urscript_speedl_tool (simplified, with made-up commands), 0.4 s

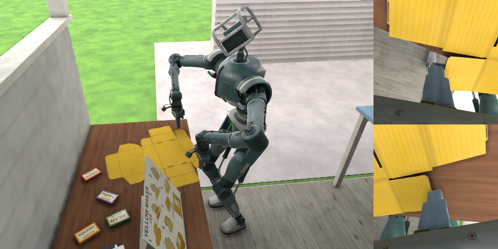R -59 1020 1509, 4 99 -11, -33 12 94, 0. L 74 1024 1129, -2 99 10, -33 -10 94, 0. Base. Camera 1839, 0 56 83, 100 0 0

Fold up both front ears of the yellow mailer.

right: speedl(in_tool([0.000, -0.012, 0.047, 0.26, 0.00, 0.00]), a=5)
right: rq_move(255)
left: speedl(in_tool([0.000, 0.014, 0.048, -0.26, 0.00, 0.00]), a=5)
left: rq_move(254)
set_base([0.000, 0.000, 0.000])
